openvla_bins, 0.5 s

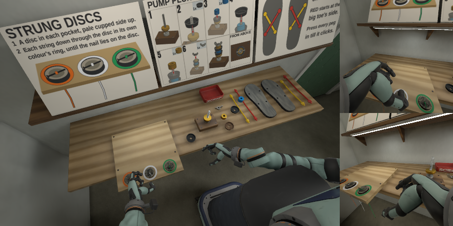R 174 202 740, -68 60 42, -36 -78 52, 39, tips 13 4 105, 12 75 105, 5 37 62. L -88 252 617, 47 -10 87, 78 51 -36, 25, tips 13 -13 90, 14 -66 92, 5 -36 62. Base. Camera 802, -4 -54 -84

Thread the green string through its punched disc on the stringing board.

done
